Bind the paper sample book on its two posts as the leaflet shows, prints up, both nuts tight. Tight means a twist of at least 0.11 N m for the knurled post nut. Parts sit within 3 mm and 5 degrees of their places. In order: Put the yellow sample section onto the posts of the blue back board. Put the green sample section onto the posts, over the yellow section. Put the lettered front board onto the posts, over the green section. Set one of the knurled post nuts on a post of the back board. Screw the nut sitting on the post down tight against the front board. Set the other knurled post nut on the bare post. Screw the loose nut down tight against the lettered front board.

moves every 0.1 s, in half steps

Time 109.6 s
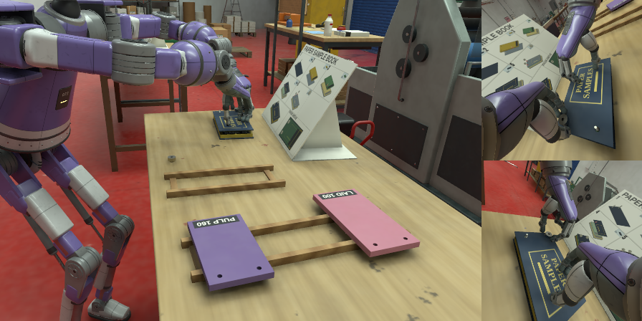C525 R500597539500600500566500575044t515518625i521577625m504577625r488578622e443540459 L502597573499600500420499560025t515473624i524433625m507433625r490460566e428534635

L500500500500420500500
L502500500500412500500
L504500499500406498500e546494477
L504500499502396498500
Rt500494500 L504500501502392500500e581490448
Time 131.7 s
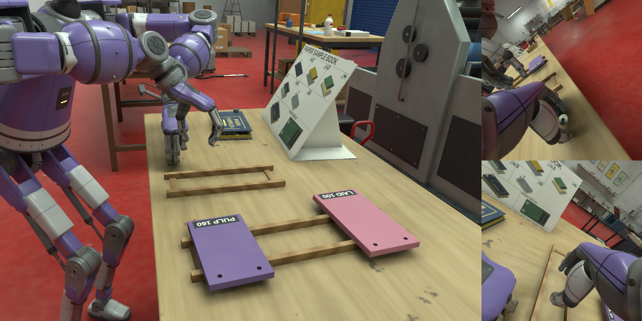C525 R479582456499600500600501504045t515517624i521577626m504577625r488578622e400528401 L458605480500600500476500597036t515479624i524428625m506428625r490460566e473529571

hold
hold
hold
L500498498
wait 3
Lt500494500i500506500m500505500
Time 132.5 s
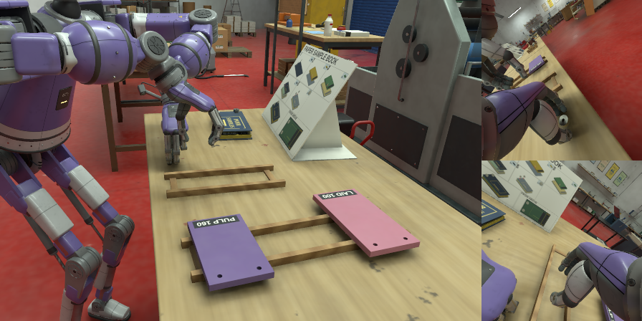C525 R479582456499600500600501504045t515517624i521577626m504577625r488578622e400528401 L458605479500600500476500597036t515479624i524428625m506428625r490460566e473529570

Lt500489500i500511500m500511500
Lt501496500i500502500m500502500
Lt501486496i499506498m500506498r500499498
Lt500498500i500504500m500503500r500499500
Lt500498500i500504500
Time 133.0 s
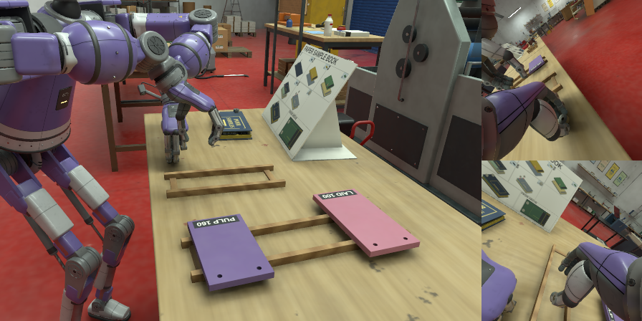C525 R479582456499600500600501504045t515517624i521577626m504577625r488578622e400528401 L458605479500600500476500597016t515467623i524436625m506436625r490459565e473529570

Lt500499500i499500500m500501500r500500501
Lt502484495i499504498m500504497r500500498
Lt503474489i498509496m500509495r500500497
Lt503474489i498512496m500511495
Li498513495m500512494r500500497
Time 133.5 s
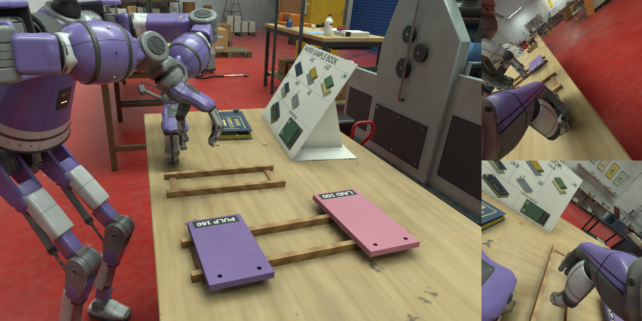C525 R479582456499600500600501505045t515517624i521577626m504577625r488578622e400528401 L458605479500600500476500597012t516464622i523436625m506437624r490459563e473529570

Lt503476490i498516495m500515494r500500497
Lt502479491i498514495m499513495
Lt502485494i498510497m499509497r500500497
Lt502485495i498508497
R501500508500498500500 L498492500t502487496i499508498m501507498r500499497
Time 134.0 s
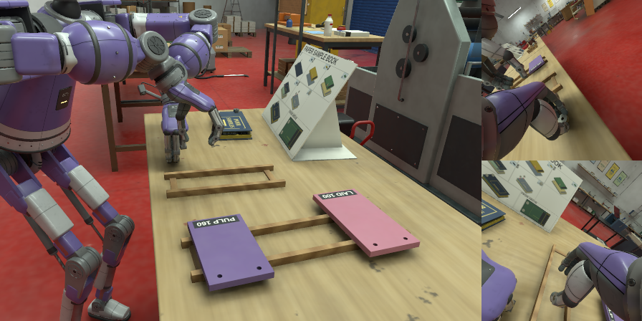C525 R479582456499600500600501505045t515517624i521577626m504577625r488578622e400528401 L458605479500600500476500597012t515465623i524437625m505438624r490459559e473529570

R505502523500494500500 L498478500i499507498
R513504547500486500500 L502454502t501487496m500506498r500499498
R521506576500478500500 L505426509500498500500t501488496
R525508597500472500500 L511426532500492500500i498506498r499499499
R526510605500470498500 L522452568500482500500t501489496m500506497e482464576
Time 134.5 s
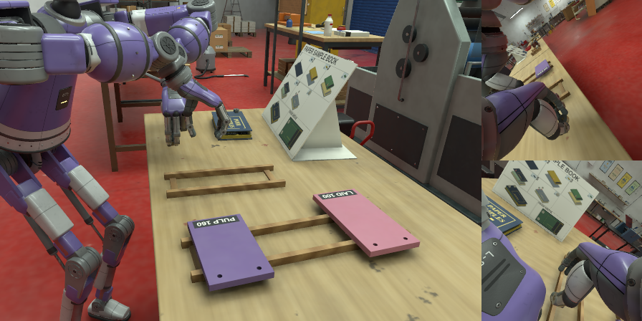C525 R482583471499600500598501519045t515517624i521577626m504577625r488578622e411529407 L459591482500600500474500597013t515465623i524437625m506437625r490458556e472520575

R529510612500468498500 L530476596500474500500i499506498e475486597
R529508614500468500500 L534494607500472500500e467498608
R529510614500468500500 L534500607502472500500t502485495i499508498m500507497
R529508612500468498500 L534502607502472500500t502481493i498509497m500509496
R527508610500470498500 L532502606502472500500t502483494m500508497
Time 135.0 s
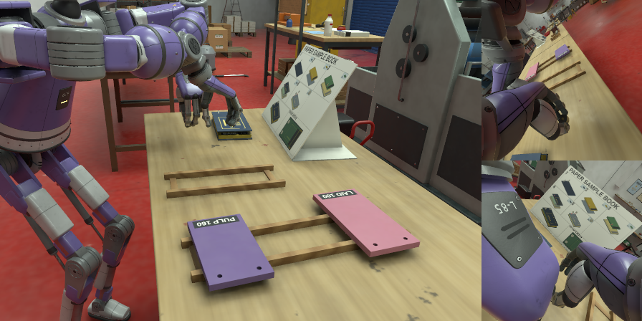C525 R490585501500600499588501547045t515517624i521577626m504577625r488578622e429530425 L467588509500600500451500587013t515465623i524438625m506438624r489457556e462520603

R527510610500470500500e552504581 L534502607500472500500t502486495i499508497m500507497
R529510610502468500500e548506584 L534502607500472500500t502487496i499507498m500506498
R529508610502468498500 L534502605502472500500
R525518601500472498500 L534502605502470500500t502486495e416526572
R520530582500476498500 L532500604502466500500t502485495i498508498m500507497
